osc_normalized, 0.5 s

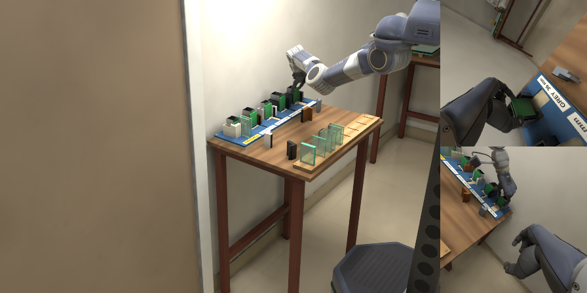R 388 -339 179, -1 1 -100, 97 25 0, 25, tips 15 19 124, 15 75 126, 7 43 74, -10 40 66, -21 39 59. L 631 -155 85, 37 -1 -93, 2 100 0, 25, tips 15 -19 124, 15 -74 125, 6 -44 63, -10 -42 56, -22 -41 51. Base. Camera -464 1627 880, 59 -66 -46, -76 -65 -3

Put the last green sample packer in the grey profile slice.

[0.000, 0.000, 0.000, 0.000, 0.000, 0.000, 0.48, 0.000, 0.000, 0.000, 0.000, 0.000, 0.000, 0.000, 0.000, 0.000, 0.000, 0.000, 0.000, 0.000, 0.000, 0.000, 0.004, 0.009, -0.047, 0.007, 0.077, 0.016, 0.79, 0.000, 0.000, 0.000, 0.000, 0.000, 0.000, 0.000, 0.000, 0.000, 0.000, 0.000, 0.000, 0.000, 0.000, 0.000, 0.000, 0.000, 0.000]
